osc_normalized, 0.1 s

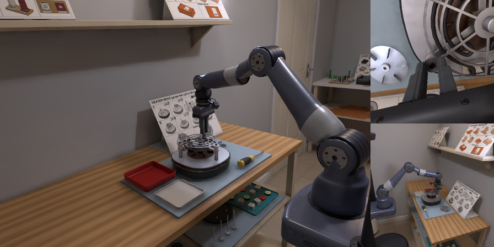R 651 -74 151, 1 0 -100, -10 99 0, 18. Base. Camera -108 803 571, 67 -67 -31, -72 -69 -5

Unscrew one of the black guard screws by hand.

[0.002, 0.001, 0.000, 0.000, 0.000, 0.000, 1.00, 0.000, 0.000, 0.000]
